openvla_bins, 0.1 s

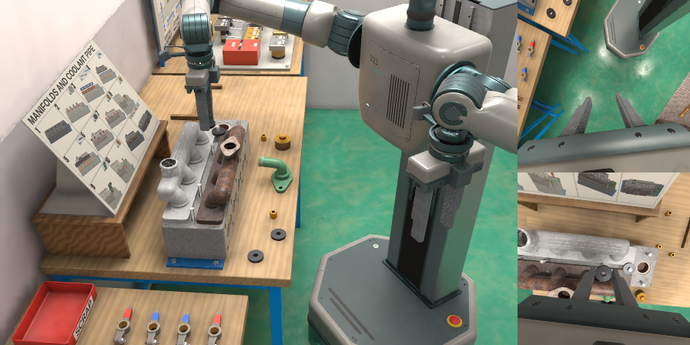R -139 -137 1443, 4 79 61, 15 -61 78, 39. L 316 99 981, 4 80 60, 88 -31 35, 58. Base. Camera 970, -4 -80 -60

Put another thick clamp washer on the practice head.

129 134 133 128 128 128 0 128 128 128 128 128 128 115 128 128 128
